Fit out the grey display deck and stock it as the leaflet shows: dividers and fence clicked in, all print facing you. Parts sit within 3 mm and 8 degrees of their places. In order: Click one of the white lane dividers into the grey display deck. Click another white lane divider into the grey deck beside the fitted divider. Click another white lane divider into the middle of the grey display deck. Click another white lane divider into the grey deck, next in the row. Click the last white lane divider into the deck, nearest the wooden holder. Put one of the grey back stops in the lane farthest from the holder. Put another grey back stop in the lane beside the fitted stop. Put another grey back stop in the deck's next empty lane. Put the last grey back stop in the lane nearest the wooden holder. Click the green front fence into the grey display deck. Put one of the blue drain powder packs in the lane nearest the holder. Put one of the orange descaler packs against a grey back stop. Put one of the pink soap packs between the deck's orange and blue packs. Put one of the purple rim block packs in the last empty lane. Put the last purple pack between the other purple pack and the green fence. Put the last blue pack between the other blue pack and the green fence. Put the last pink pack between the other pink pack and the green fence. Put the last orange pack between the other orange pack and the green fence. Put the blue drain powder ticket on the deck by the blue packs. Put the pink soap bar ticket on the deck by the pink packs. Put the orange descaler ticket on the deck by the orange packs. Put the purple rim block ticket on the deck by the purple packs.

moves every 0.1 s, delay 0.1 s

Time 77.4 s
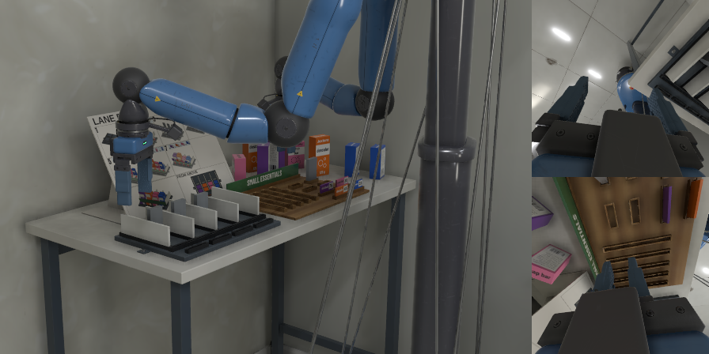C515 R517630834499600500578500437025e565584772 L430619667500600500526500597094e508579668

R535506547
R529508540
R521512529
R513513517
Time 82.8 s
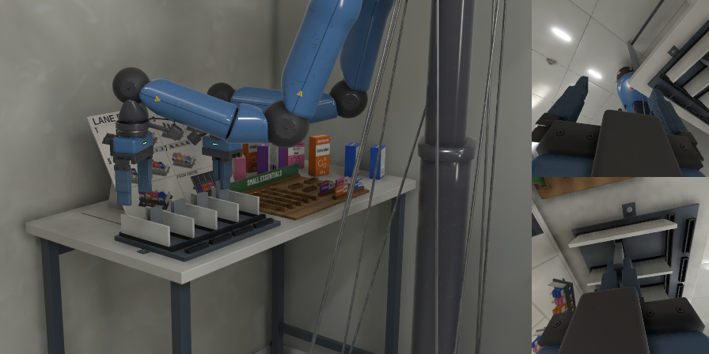C515 R470642768500600501578500437011e550582771 L430619667500600500526500597094e508579668

R500510500
R500506500
hold
hold
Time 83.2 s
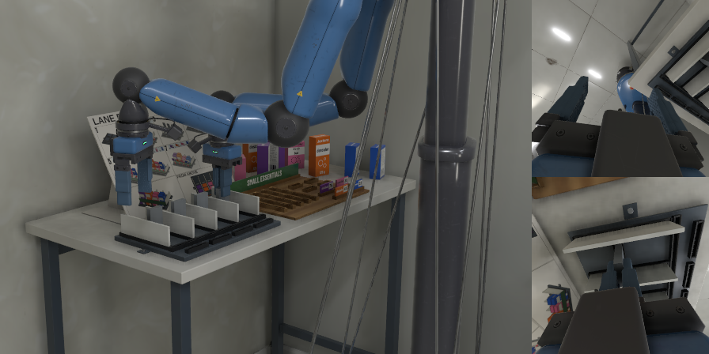C515 R470645768500600501578500437011e550582771 L430619667500600500526500597094e508579668

R500501500500500500514
hold
hold
hold
hold
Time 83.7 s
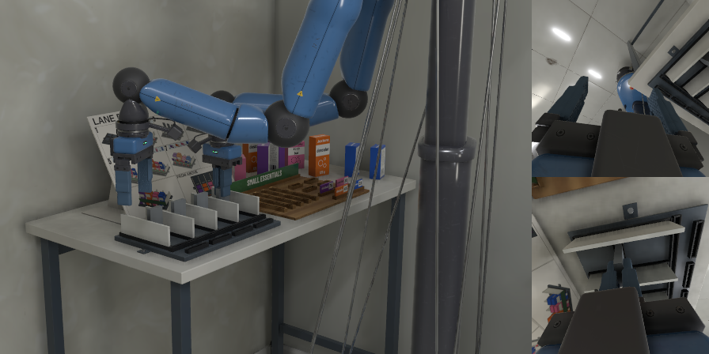C515 R470645768500600501578500437021e550582771 L430619667500600500526500597094e508579668

R500500500
R500493500
R500480500
R501474503
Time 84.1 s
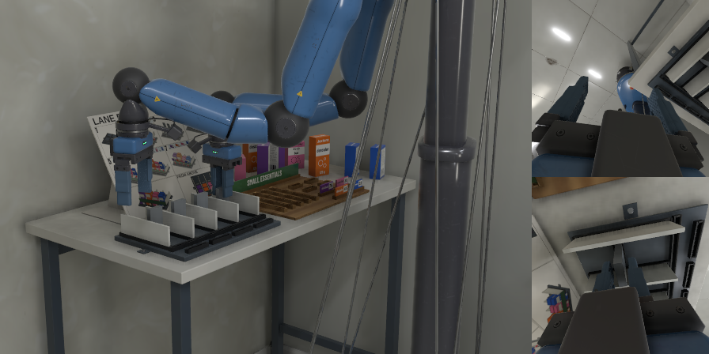C515 R470644768500600501578500437025e550582771 L430619667500600500526500597094e508579668

R504476507
R508482516
R512488528
R516494540
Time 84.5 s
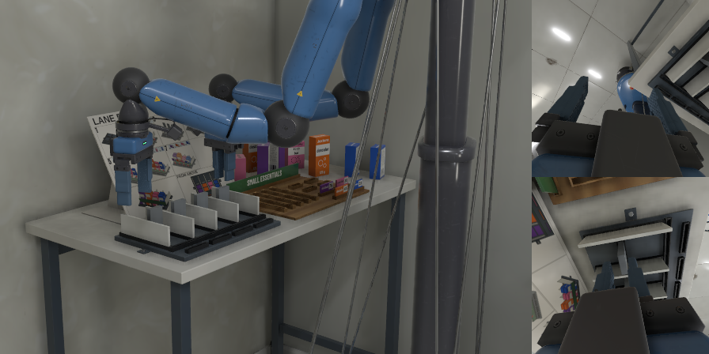C515 R472634772500600501578501437025e552583772 L430619667500600500526500597094e508579668

R520498550
R523501556500500500495
R524503557
R524504556
